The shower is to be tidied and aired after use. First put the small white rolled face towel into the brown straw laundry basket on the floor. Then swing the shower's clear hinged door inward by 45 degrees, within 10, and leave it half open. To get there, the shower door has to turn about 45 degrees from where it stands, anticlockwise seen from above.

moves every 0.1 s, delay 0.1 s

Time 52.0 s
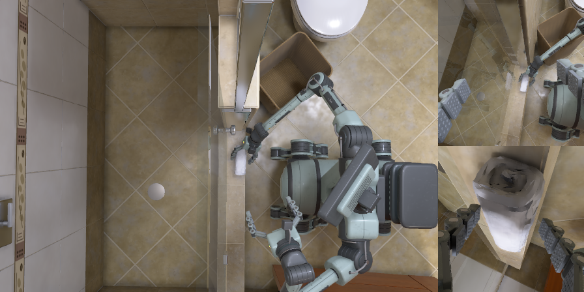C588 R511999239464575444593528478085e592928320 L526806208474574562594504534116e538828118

R500500500500500500460
hold
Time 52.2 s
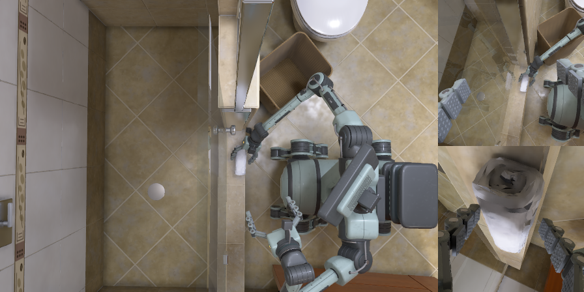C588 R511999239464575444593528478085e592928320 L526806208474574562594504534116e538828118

hold
R500500500500500500460
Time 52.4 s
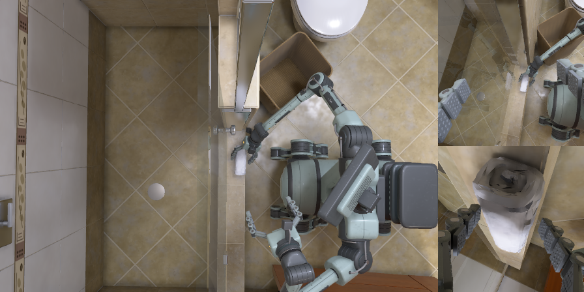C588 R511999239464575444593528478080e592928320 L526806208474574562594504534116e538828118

R500500500500500500460
R500500500500500500490
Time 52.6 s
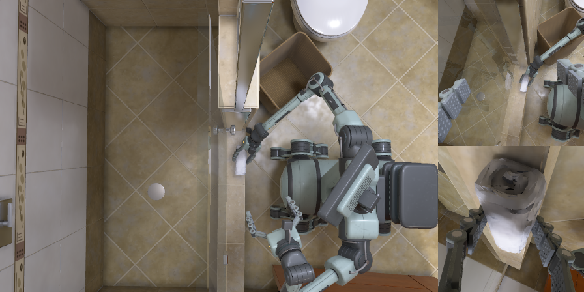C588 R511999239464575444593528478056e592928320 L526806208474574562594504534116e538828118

R500501500500500500490
R500501500500500500490
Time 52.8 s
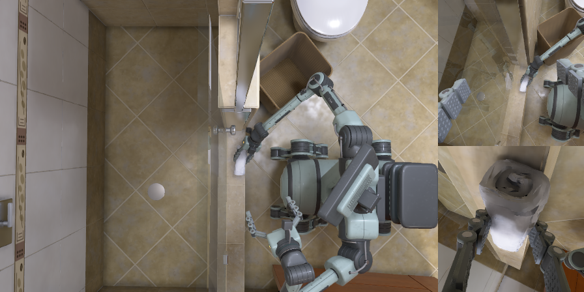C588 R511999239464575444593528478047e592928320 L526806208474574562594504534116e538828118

R500501500500500500490
R500500500500500500490
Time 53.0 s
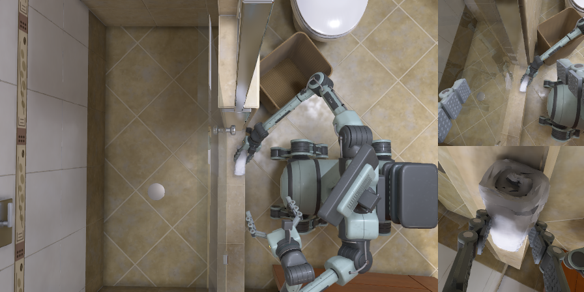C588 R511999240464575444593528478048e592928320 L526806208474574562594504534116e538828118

R500500500500501500490
R500501500500501500490
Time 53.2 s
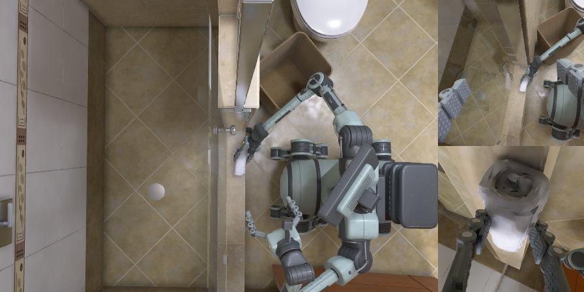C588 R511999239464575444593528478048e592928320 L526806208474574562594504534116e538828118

hold
R499500500500500500490
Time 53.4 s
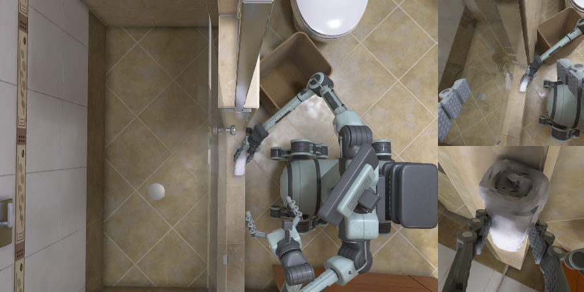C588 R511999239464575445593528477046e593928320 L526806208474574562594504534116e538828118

R498500500500500501490
R497500501500500501490
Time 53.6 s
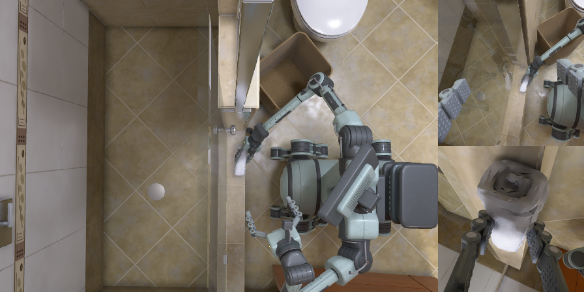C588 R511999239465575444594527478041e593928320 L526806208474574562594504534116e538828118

R496500501500500501490
R500501499500500500490
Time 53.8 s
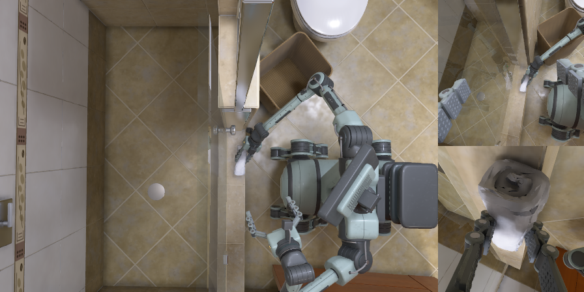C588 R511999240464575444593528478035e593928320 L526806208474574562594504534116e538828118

R500501500500500500490
R500501500500500500490
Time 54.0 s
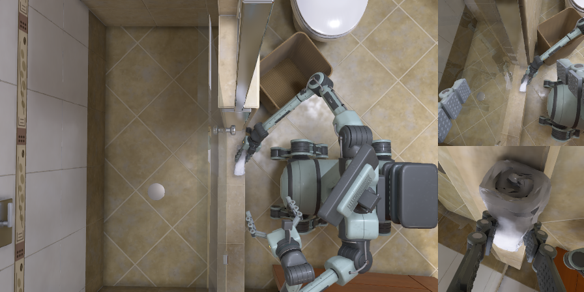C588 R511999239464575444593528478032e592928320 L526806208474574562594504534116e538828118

R500501500500500500490
R502499500500500500490
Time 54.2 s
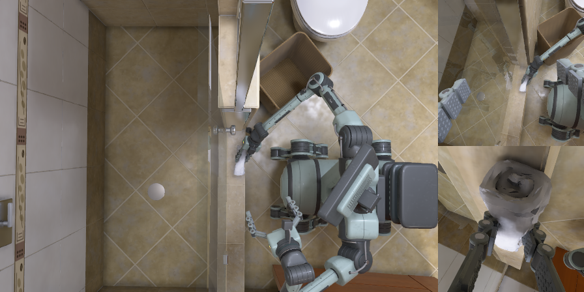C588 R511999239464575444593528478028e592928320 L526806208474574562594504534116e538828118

R507492504500501501490
R512483508500501502490
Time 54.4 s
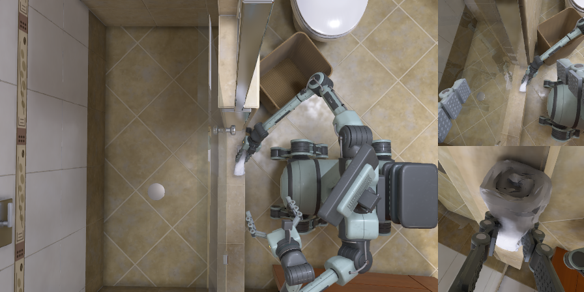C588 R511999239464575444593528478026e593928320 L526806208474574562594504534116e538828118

R517471513501502501490
R521462518502502500490
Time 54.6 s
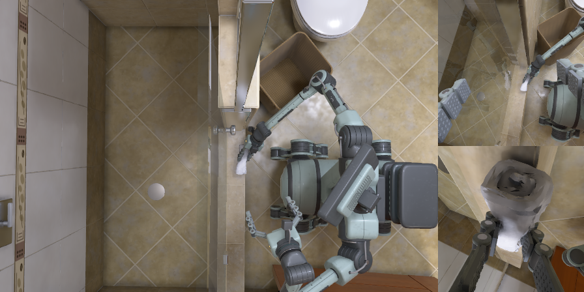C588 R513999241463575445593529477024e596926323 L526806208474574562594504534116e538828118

R522458521502502499500
R521458523503501498500
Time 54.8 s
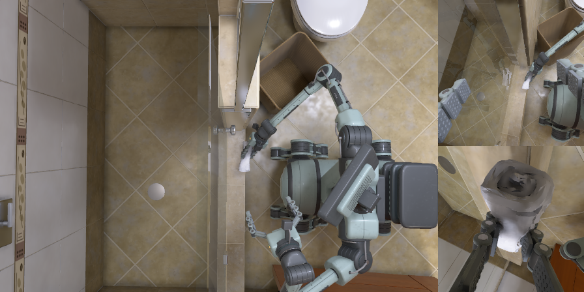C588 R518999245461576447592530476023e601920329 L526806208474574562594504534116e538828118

R519459525504501497500
R519459526504501496500
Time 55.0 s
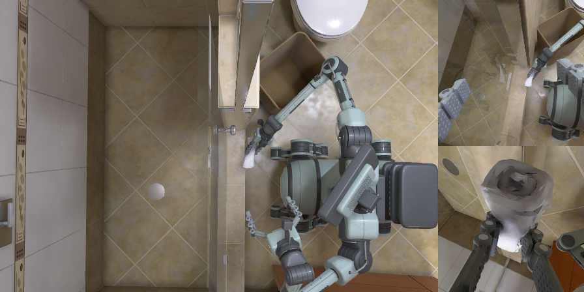C588 R522993249461577449592530475023e604912335 L526806208474574562594504534116e538828118

R519460529504501495500
R518461531504501494500
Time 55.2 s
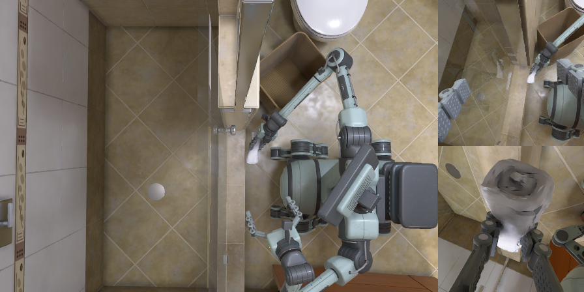C588 R527982256463580452593528475022e606901341 L526806208474574562594504534116e538828118

R517462533505501493500
R518465535506501492500
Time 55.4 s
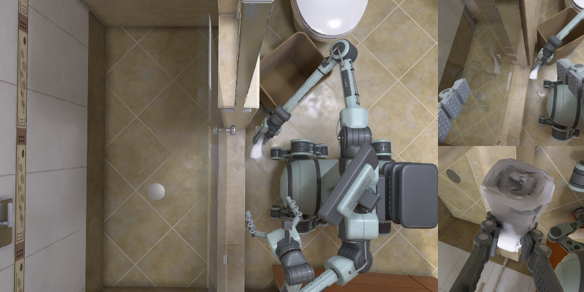C588 R530975261465582455593526475022e606888346 L526806208474574562594504534116e538828118

R518467537507501491500
R518469540507501490500
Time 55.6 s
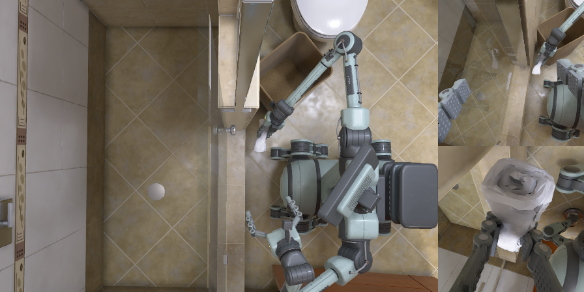C588 R536965271471587460595521476022e606871349 L526806208474574562594504534116e538828118

R518472542507501490500
R517475544508501489500e506441488
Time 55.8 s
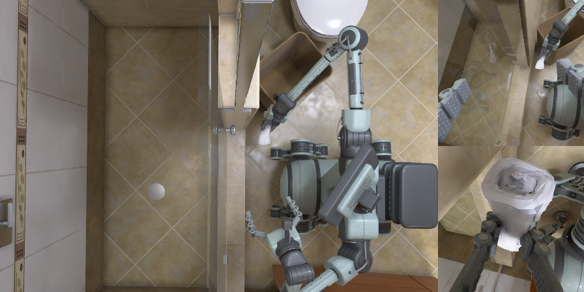C588 R540958279477591465596515476022e606854348 L526806208474574561594504534116e538828118

R517478547508501488500e509455487
R518482549508501488500
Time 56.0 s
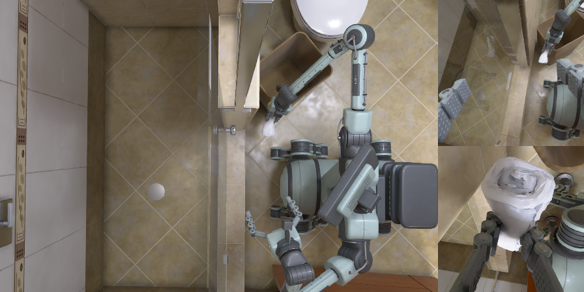C588 R544952289484594470597509476022e607841345 L526806208474574562594504534116e538828118

R517487550509501488500
R516491549509501487500
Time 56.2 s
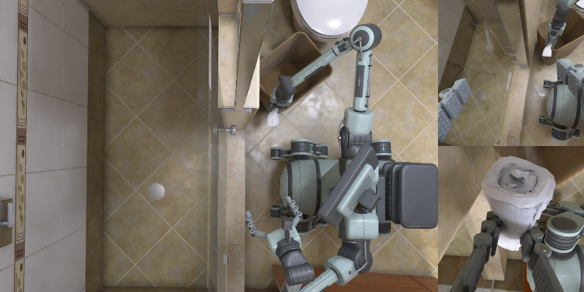C588 R547949297490596474597503475022e609832342 L526806208474574562594504534116e538828118

R515496545508501488500
R513499539507501490500
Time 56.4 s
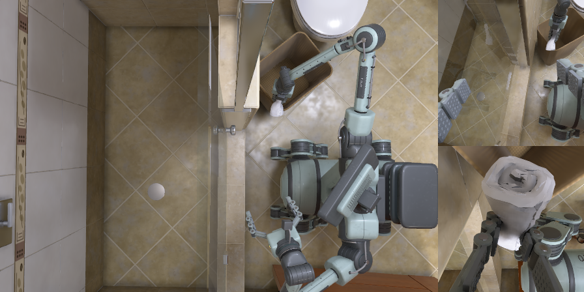C588 R552946310502598482596494474022e610828341 L526806208474574562594504534116e538828118

R509501529506501492500
R505501519504501495500
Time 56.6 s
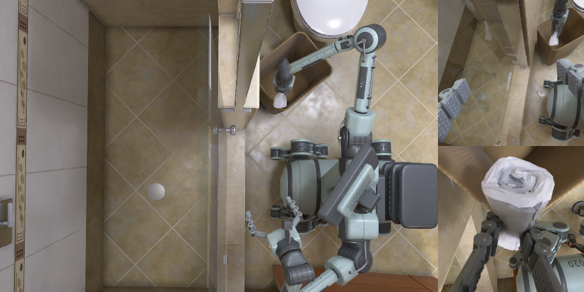C588 R555946319509599487596488473022e609827340 L526806208474574562594504534116e538828118

R503500510502500497500
hold
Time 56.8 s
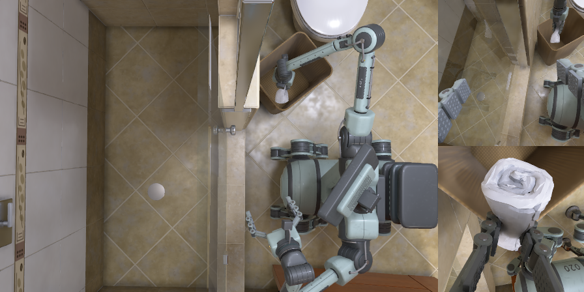C588 R556946323513599490595485472022e608827340 L526806208474574562594504534116e538828118

hold
hold
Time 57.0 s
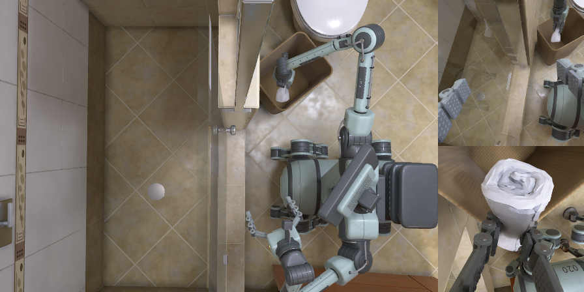C588 R556946324514599491595484472022e608827340 L526806208474574562594504534116e538828118

R501510503501500500500
R503522506502500500500
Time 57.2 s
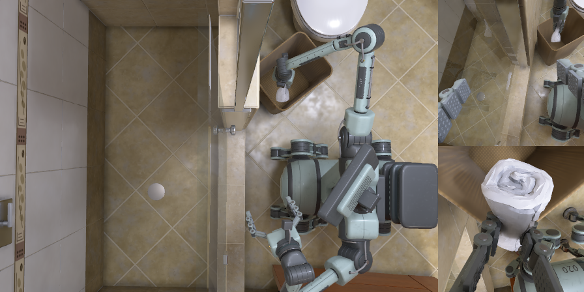C588 R556946324514599491595484472022e608827340 L526806208474574562594504534116e538828118

R506535509502500501500
R508543511503499501500
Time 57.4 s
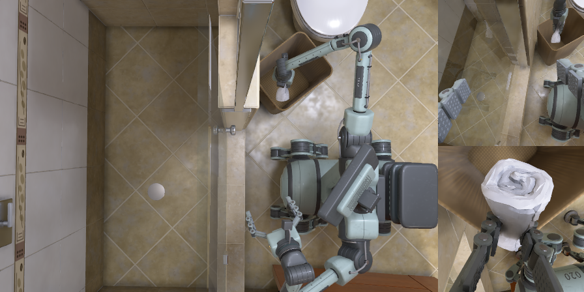C588 R557953326515599493595484472022e607830342 L526806208474574562594504534116e538828118

R509547512503499500500
R509548513503500500500
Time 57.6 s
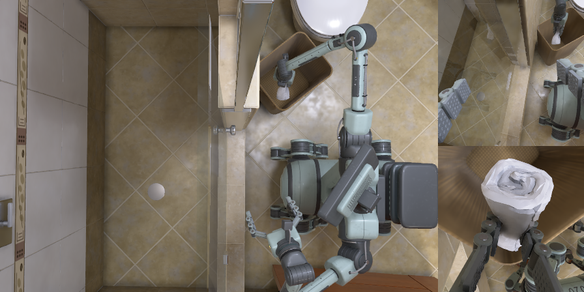C588 R559961327514599494595485472022e605836344 L526806208474574562594504534116e538828118

R508548513503500501500
R508548512504499500500
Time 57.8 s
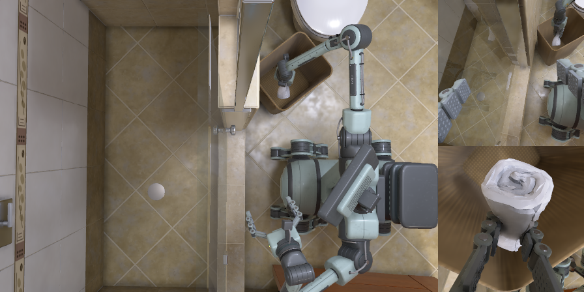C588 R561971330515599496595485472022e604845346 L526806208474574562594504534116e538828118

R508548512504499500500
R508549512
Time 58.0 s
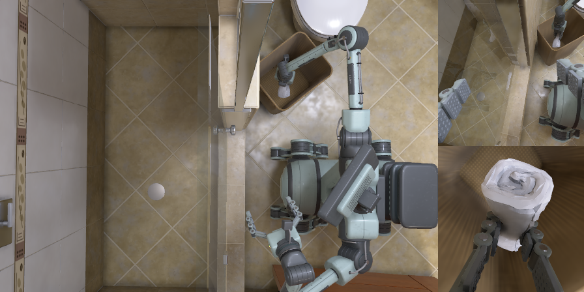C588 R563985334515599499595485472022e604855348 L526806208474574562594504534116e538828118

R507549511503500501500
R507549510
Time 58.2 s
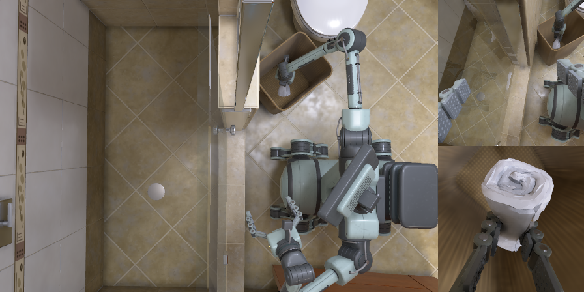C588 R565996337515599500595486472022e606866349 L526806208474574562594504534116e538828118

R506548510503499500500
R505548510503499500500
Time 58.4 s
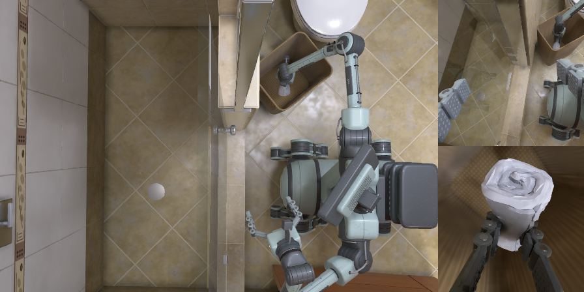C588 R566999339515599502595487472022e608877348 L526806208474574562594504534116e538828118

R505549509503499501500
R505549509503499501500
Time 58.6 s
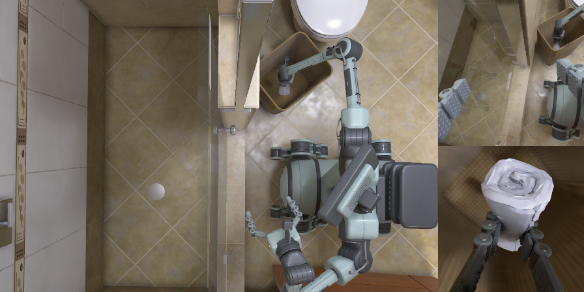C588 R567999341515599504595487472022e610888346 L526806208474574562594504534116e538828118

R504546508
R502542506502500501500
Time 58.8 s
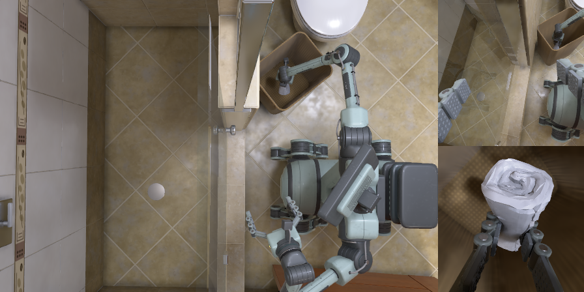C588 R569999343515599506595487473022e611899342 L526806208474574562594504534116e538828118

R502536505503500501500
R501532504
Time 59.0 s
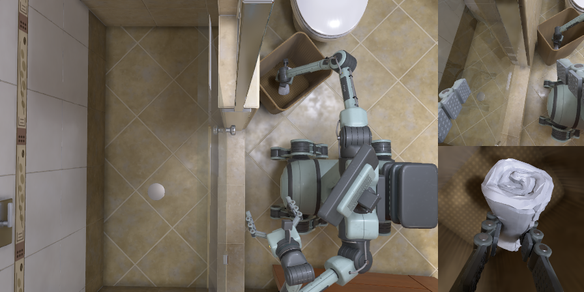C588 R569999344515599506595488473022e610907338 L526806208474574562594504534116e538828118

R501530504
R500528503501500500500
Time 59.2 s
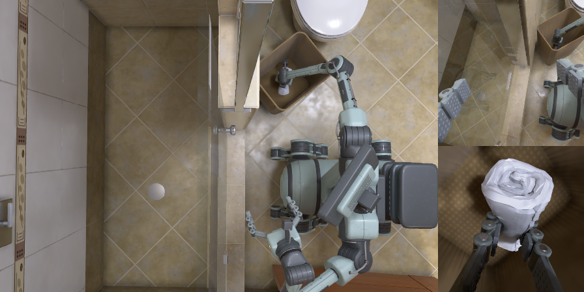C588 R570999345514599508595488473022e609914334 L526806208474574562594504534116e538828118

R500522503502499500500
R500516502502499500540
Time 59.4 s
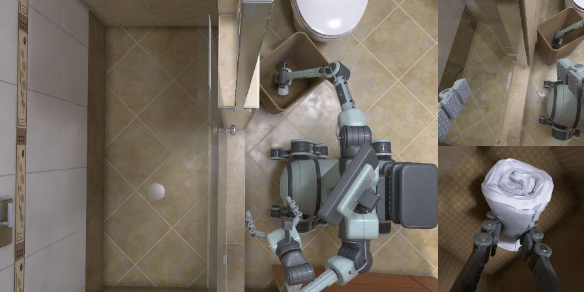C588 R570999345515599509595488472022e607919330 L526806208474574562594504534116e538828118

R500508501501500501540
R500502500500500501540
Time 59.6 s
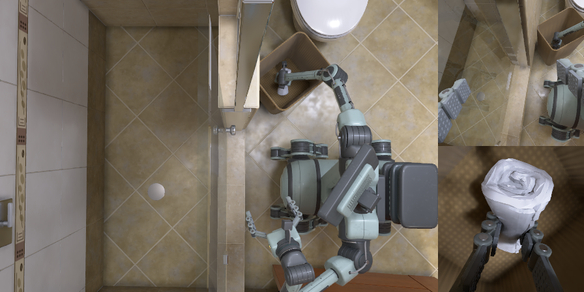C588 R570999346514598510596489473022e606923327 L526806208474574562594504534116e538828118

R501500500500500500540
R501501500500500500540
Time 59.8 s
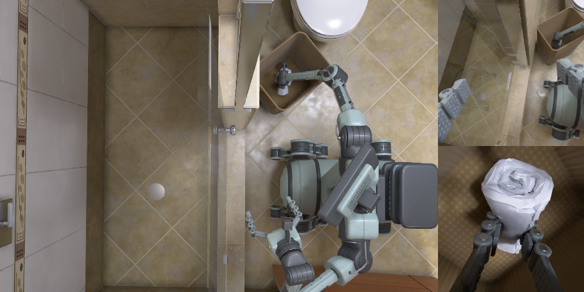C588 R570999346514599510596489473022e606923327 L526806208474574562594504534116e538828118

R500501500500500500535
hold
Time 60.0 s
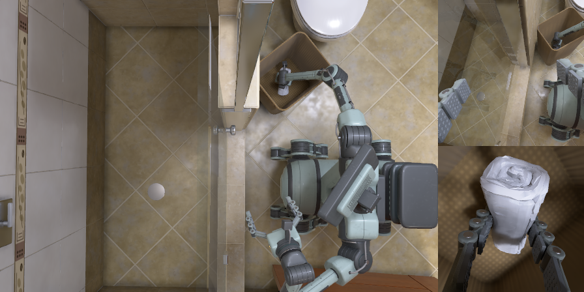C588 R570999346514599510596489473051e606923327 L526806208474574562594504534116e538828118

hold
hold
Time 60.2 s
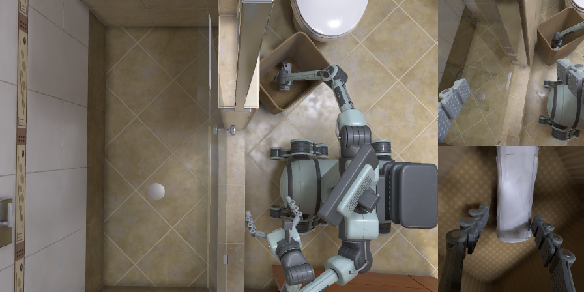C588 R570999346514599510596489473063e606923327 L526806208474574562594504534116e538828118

hold
hold
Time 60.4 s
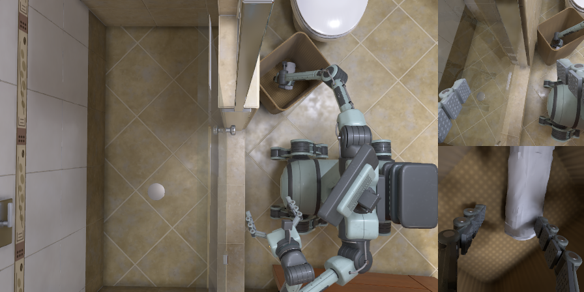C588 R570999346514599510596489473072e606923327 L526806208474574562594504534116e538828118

hold
hold
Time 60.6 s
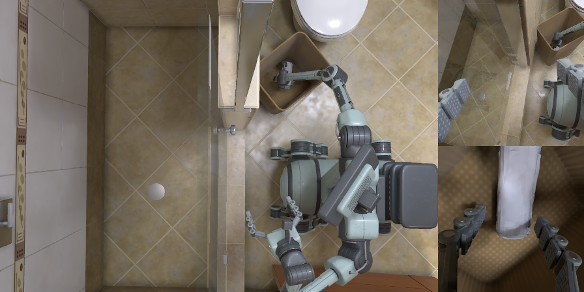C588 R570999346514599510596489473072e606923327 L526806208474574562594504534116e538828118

hold
hold
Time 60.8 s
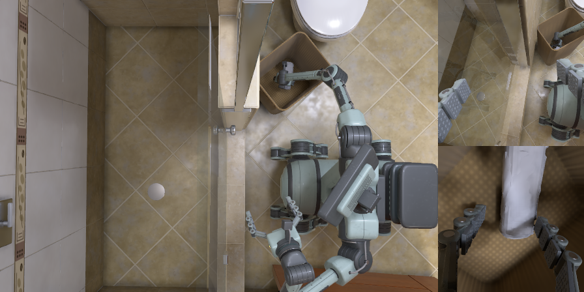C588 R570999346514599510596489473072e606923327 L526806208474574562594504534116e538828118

hold
hold
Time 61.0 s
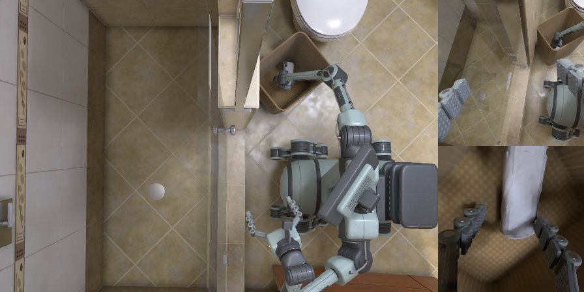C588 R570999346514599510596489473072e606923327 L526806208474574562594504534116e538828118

R499489501 L496505506499499502460
R498475502 L492509512498497504460
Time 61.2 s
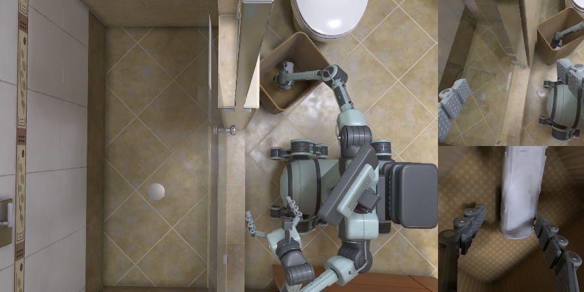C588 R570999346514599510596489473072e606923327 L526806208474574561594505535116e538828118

R498461503 L491512516497496504460
R497452503 L492513517497496505500
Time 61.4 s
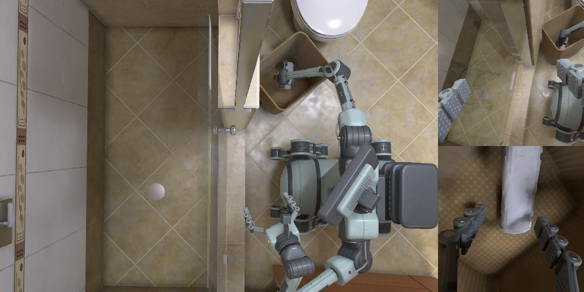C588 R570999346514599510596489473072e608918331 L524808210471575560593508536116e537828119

R497447504 L493514518497496505500
R497446504 L493514518497495505500
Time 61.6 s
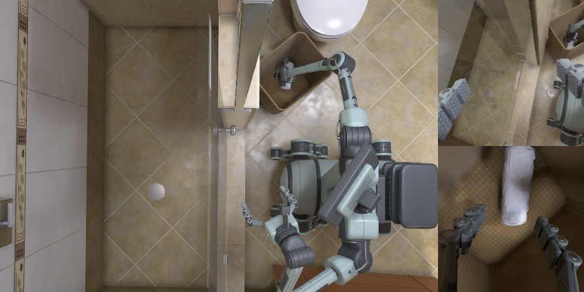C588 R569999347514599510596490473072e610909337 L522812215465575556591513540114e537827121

R498446503 L492514518497495505460
R498446502 L492514518497495505460
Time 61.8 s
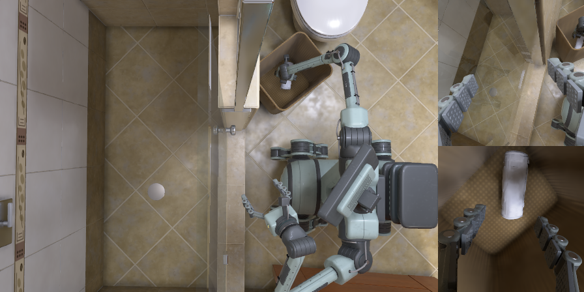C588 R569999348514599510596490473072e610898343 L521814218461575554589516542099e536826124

R498445502 L492514518497495505460
R498445502 L491514517497495505460
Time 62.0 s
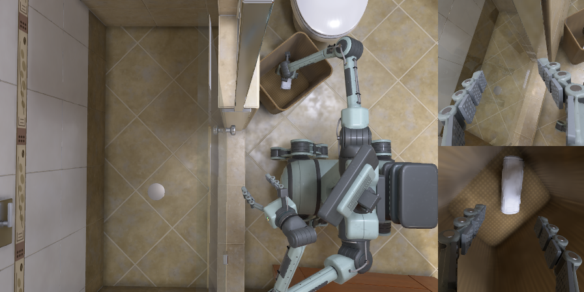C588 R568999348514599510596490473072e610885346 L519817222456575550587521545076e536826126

R499445501 L489513516497495505460
R499445501 L487512515497495505460
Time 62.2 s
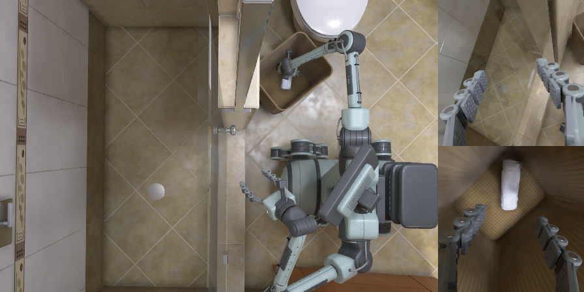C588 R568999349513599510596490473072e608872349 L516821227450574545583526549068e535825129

R500445501 L486512515497495505460
R500445501 L484511513497495505460
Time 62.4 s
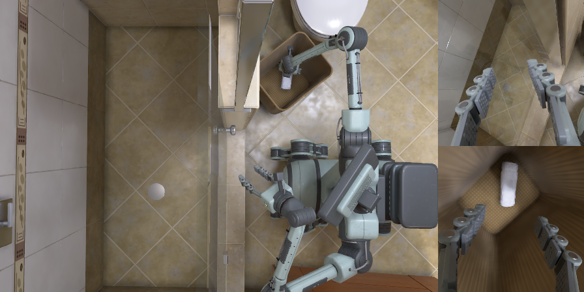C588 R568990349514599510596490473072e605858348 L514823230447573542581530550049e535824133

R500446500 L482510512498495505465
R500447500 L481509510498495505500
